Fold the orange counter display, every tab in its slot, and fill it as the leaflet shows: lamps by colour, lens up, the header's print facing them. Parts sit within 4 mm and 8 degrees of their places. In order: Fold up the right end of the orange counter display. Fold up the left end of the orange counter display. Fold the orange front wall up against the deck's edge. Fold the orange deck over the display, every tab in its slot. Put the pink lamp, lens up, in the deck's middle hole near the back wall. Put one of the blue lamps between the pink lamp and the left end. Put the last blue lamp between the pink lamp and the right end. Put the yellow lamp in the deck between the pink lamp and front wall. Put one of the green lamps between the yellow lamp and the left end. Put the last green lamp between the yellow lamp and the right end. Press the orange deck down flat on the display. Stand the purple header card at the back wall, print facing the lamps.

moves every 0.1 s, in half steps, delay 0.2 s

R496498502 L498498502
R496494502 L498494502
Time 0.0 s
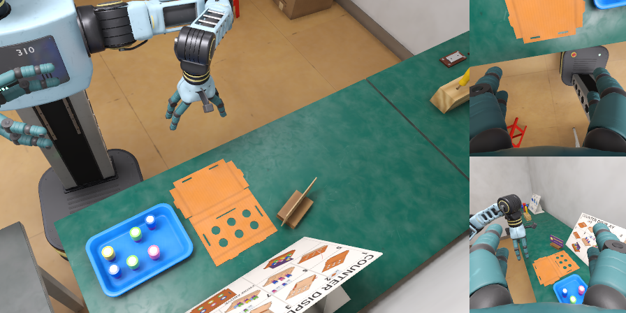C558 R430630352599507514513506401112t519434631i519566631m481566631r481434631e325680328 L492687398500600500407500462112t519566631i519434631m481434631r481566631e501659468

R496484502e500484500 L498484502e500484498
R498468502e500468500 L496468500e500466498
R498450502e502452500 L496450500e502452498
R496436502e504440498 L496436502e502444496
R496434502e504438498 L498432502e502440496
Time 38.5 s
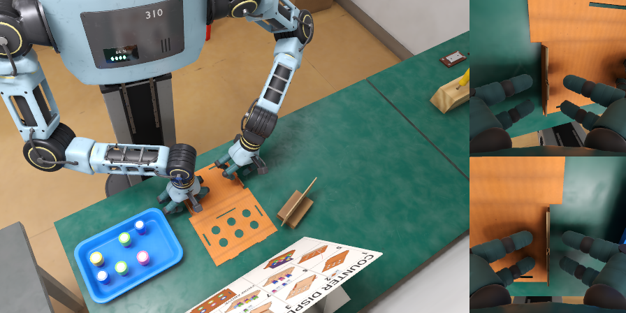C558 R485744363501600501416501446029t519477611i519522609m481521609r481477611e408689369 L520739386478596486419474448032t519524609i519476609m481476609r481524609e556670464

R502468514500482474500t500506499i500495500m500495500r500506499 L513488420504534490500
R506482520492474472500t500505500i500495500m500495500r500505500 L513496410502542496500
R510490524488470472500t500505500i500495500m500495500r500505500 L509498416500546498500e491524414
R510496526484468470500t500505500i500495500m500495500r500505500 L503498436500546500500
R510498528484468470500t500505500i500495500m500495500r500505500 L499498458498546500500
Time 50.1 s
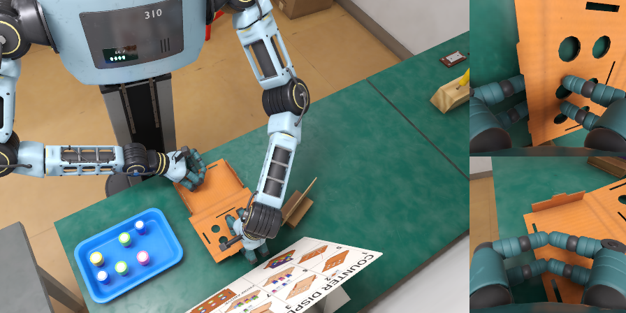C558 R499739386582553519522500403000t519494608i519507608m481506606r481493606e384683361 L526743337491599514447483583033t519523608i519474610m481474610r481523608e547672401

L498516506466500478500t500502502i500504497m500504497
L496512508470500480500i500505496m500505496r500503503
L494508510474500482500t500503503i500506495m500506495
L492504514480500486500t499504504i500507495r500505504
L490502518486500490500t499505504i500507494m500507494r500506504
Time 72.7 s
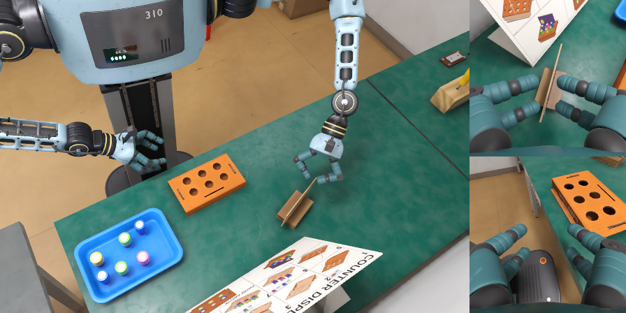C558 R464730394583553518522500402052t519465631i519534631m481534631r481466631e352666369 L569711365471567431408500539018t518517609i519483609m481483609r481517609e575628463

hold
R498498494
R498492472500504504500
R499486442500510506500
R501480410500514510500
R503476388500518512500
R504472374498518512500
R504470370498520512500
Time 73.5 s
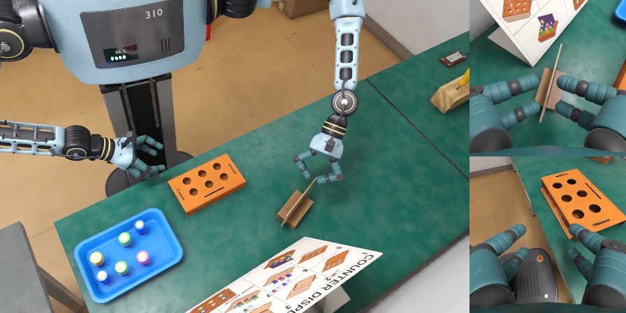C558 R464728386582555515517501402053t519465631i519534631m481535631r481465631e352663366 L569711365471567431408500539018t518517609i519483609m481483609r481517609e575628463

R502470370498520512500e509460446
R502470370500520514500e511460448
R504468368500520514500e513464452
R504470368500520514500e515468458
R504470370498520512500e516472462
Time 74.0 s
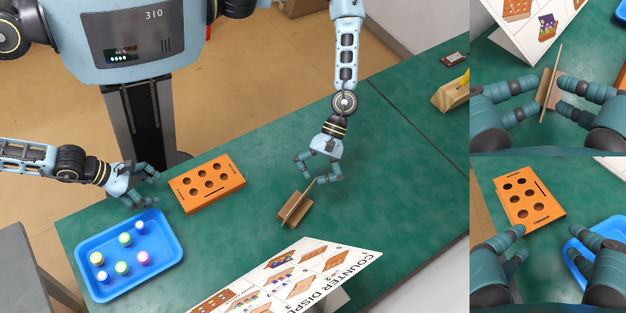C558 R465723359578563504504501400053t519465631i519534631m481535631r481465631e354655355 L569711365471567431408500539018t518517609i519483609m481483609r481517609e575628463

R502470370498520512500
R502472374498520512500
R502478384500520512500
R501502414500514510500
R501522446
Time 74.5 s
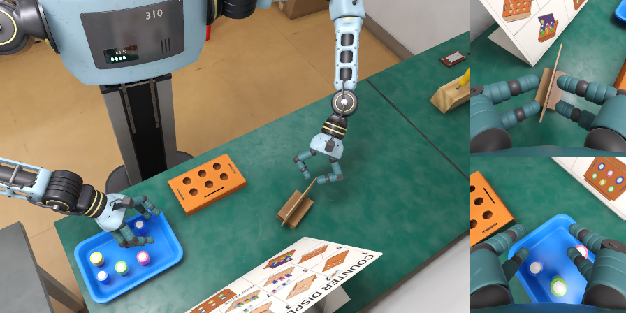C558 R466717331571570493489501401053t519465631i519534631m481535631r481465631e357649347 L569711365471567431408500539018t518517609i519483609m481483609r481517609e575628463

R500526474
R498516490
R498506498498502500500
R498500502
hold
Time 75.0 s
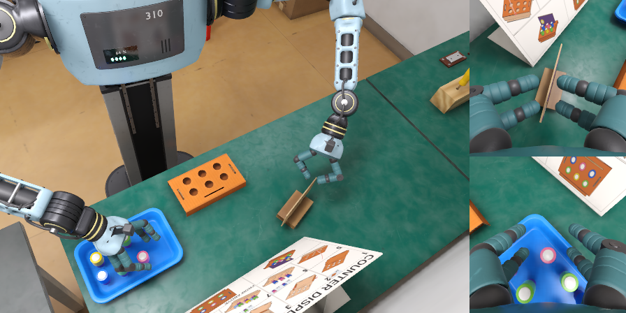C558 R467720319567573489484501401053t519465631i519534631m481535631r481465631e361650344 L569711365471567431408500539018t518517609i519483609m481483609r481517609e575628463

hold
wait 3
R496498502
hold
hold
hold
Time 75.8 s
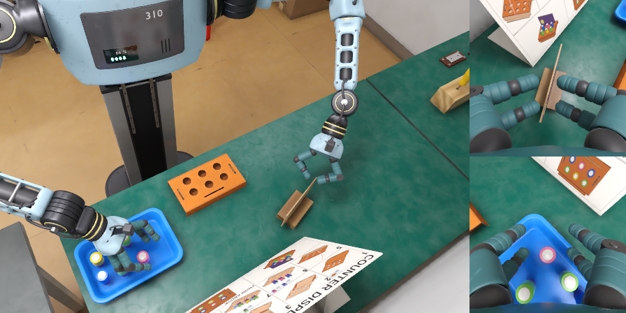C558 R466720319567573488483500401053t519465631i519534631m481535631r481465631e361650344 L569711365471567431408500539018t518517609i519483609m481483609r481517609e575628463

R496516502t500507500i500493500m500493500r500507500
R496534502t500512500i500488500m500488500r500512500
R496544504t500512500i500488500m500488500r500512500
R496542502t500512500i500488500m500488500r500512500
R496530502t500502499i500497499m500496499r500504499
R498518502t500505499i500491498m500491498r500509498
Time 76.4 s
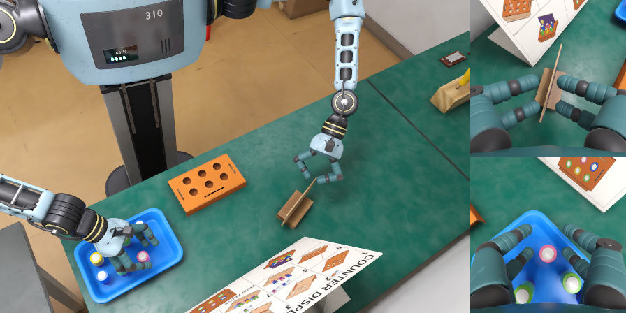C558 R466724319567573488483500401034t519475631i519525631m481526631r481474631e362652344 L569711365471567431408500539018t518517609i519483609m481483609r481517609e575628463

R498508502t500501500i500499500m500498500r500502500
Rt500504500i500494499m500493499r500507499
Rt500506498i500491497m500488496r500512496
Rt500508498i500488496m500485495r500515495
Rt500506498r500514495
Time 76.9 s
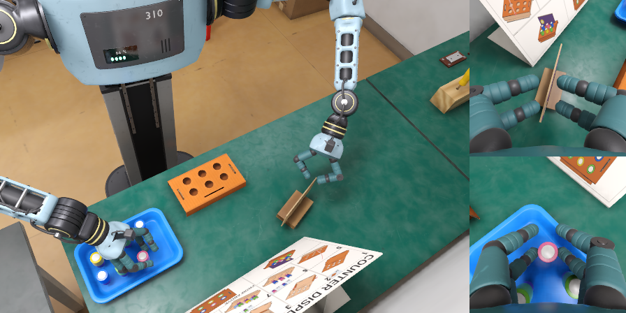C558 R466728319567573488483500401020t519482630i519518630m481520631r481480631e363654344 L569711365471567431408500539018t518517609i519483609m481483609r481517609e575628463

Rt500503499i500495498
Ri500499499
Rt500499500i500501500m500487495r500512495
Rm500488496r500512496
Ri500501501
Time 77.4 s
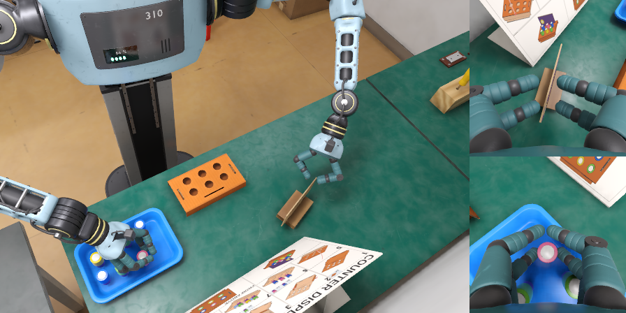C558 R466728319567573488483500401001t519489628i519506626m481519631r481481630e363654344 L569711365471567431408500539018t518517609i519483609m481483609r481517609e575628463

Rt500501500m500487496r500513496
Rt500501500i500499500m500487495
Rr500514495
hold
Ri500501500r500513495
R498492502t500499500m500488496r500513496
R498466502r500512496
R502438504
R510418514500500502500i500499500m500487495r500513495
R524418532500500504500t500501500r500514495e498478490
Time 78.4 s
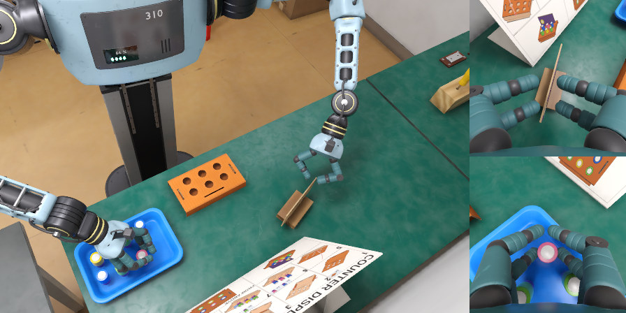C558 R466725319567573488483500402003t519488628i519508627m481519631r481480631e362653344 L569711365471567431408500539018t518517609i519483609m481483609r481517609e575628463

R545442561502498508500m500486495
R563468583502498512500
R573488597504500514500
R577496601504500516500m500487495
R577500603504500516500t500499500i500501500m500487496r500513496
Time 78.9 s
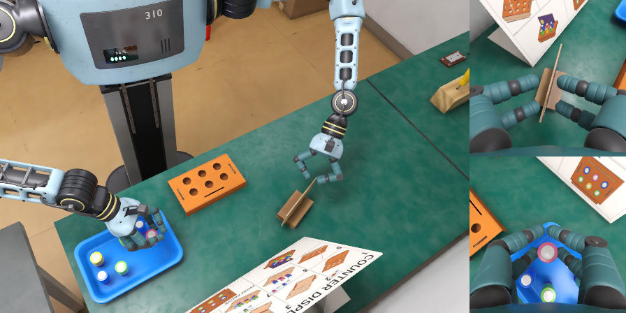C558 R474713329563577489483500401001t519489628i519507627m481519630r481480631e363652342 L569711365471567431408500539018t518517609i519483609m481483609r481517609e575628463

R579500605502500516500m500488496e606560487
R579500605502500514500r500512496e616554492
R577500605502500514500m500487495r500513495e622550500
R577500605502500516500t500501500i500499500r500514495e628544508
R575502605502500516500m500486495e632540520
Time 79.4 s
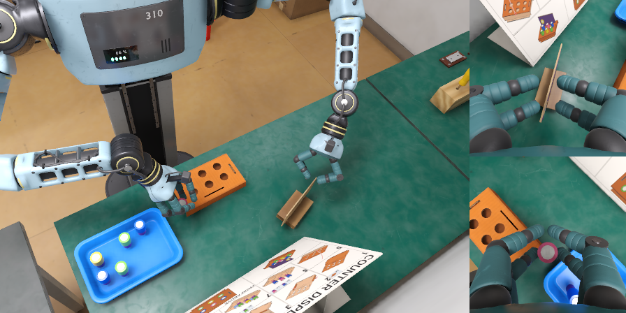C558 R490714350554584491483500401003t519488628i519508627m481519631r481480631e383664339 L569711365471567431408500539018t518517609i519483609m481483609r481517609e575628463

R573506601502500516500e628532528
R565514591504500514500e614526533
R545528565m500487496
R524538536t500499500i500501500m500488496r500513496
R506532516r500512496
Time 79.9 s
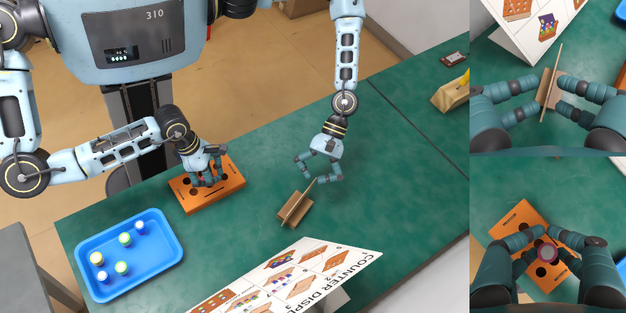C558 R505716371544590492483500401001t519489628i519507627m481519630r481481631e409672343 L569711365471567431408500539018t518517609i519483609m481483609r481517609e575628463

Ri500502500m500489496
Ri500501500m500488496
Ri500499500m500487496r500513496
Rt500501500
hold
